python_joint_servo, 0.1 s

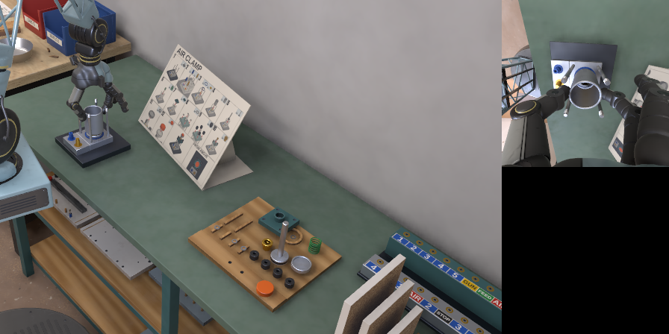R joints -38 20 -1 132 5 27 23, 429 312 132, -1 2 -100, 98 17 0, 50, tips 0 -38 175, 30 94 176, 0 35 178, -30 95 177. Torso joints 566. Camera -98 -1224 1187, 48 63 -61, 84 -54 10
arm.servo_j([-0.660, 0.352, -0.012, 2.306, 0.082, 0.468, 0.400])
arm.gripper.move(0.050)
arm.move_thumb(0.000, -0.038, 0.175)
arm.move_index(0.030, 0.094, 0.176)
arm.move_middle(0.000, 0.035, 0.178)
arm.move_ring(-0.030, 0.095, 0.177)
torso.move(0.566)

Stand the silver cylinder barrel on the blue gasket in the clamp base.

arm.servo_j([-0.672, 0.361, -0.019, 2.312, 0.070, 0.448, 0.415])
arm.gripper.move(0.036)
arm.move_thumb(0.000, -0.019, 0.171)
arm.move_middle(0.000, 0.006, 0.169)
arm.move_ring(-0.030, 0.095, 0.176)
